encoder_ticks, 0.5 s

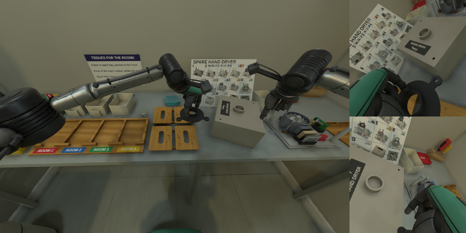R joints 82 76 -64 121 55 -98 82, 478 -359 194, 0 1 -100, 71 -71 -1, 15, tips 15 26 124, 15 67 126, 6 44 74, -10 40 66, -21 39 60. L joints 93 20 -80 92 69 -66 29, 526 -88 175, 0 0 -100, -71 70 0, 28, tips 16 -17 124, 16 -75 125, 7 -45 63, -10 -43 56, -22 -42 51. Torso joints 241. Base. Camera 143 -3 480, 75 -3 -66, -3 -100 0
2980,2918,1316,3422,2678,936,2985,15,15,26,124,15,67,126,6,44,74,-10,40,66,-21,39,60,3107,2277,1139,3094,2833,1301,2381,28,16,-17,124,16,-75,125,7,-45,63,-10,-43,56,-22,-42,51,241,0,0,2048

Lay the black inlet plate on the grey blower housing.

2980,2919,1316,3421,2678,937,2984,15,15,26,124,15,67,126,6,44,73,-10,40,66,-21,39,60,3107,2275,1139,3092,2834,1300,2380,13,19,-46,117,18,-46,117,7,-45,63,-10,-43,56,-22,-42,51,241,4,-46,2049
